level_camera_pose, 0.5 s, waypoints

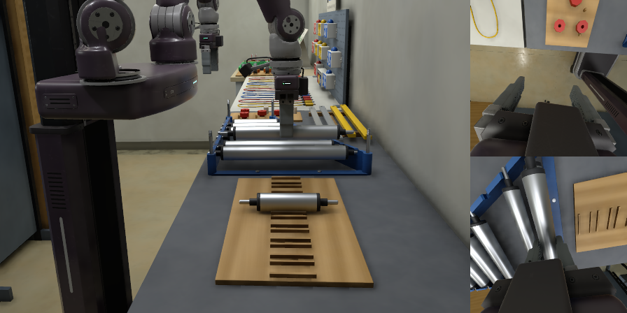R 106 231 988, 0 100 -1, -9 -1 -100, 31. L -91 156 1642, 0 100 0, -20 0 -98, 94. Base. Camera 325, -1 28 96, 100 3 0
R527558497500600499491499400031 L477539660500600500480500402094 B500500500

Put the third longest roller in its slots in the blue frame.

R522559521500600500492500400000
